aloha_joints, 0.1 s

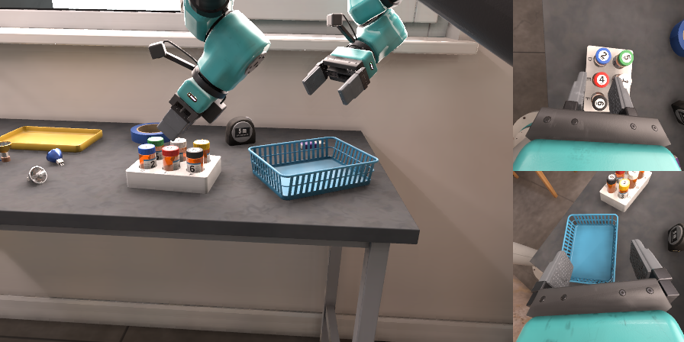R joints 5 55 61 37 74 68, 744 -189 169, -4 83 -56, 100 6 1, 94. L joints -11 60 66 109 -54 95, 799 125 122, 46 45 -76, 70 -72 0, 38. Camera 111 393 335, 77 -50 -38, -54 -84 2
[-0.201, 1.052, 1.147, 1.908, -0.945, 1.664, 0.40, 0.082, 0.960, 1.066, 0.644, 1.290, 1.194, 1.00]

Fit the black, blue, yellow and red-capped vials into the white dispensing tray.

[-0.221, 0.956, 1.278, 1.893, -0.949, 1.710, 0.82, 0.082, 0.960, 1.066, 0.644, 1.290, 1.194, 1.00]
